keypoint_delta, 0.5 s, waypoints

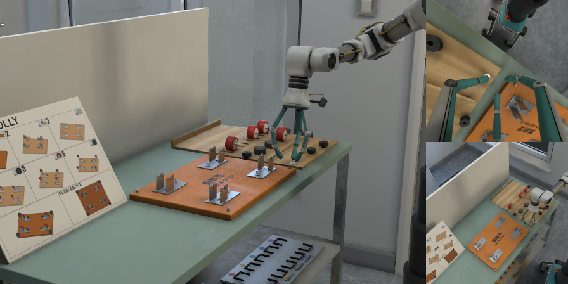R 235 597 1949, -10 97 -22, -41 -24 -88, 43, tips 0 -28 200, 24 14 200, -24 14 199. Base. Camera 636, 0 27 96, 100 0 0

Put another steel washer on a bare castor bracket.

R499497497513493526531522575t500515499i487492499m512493499 B500500500
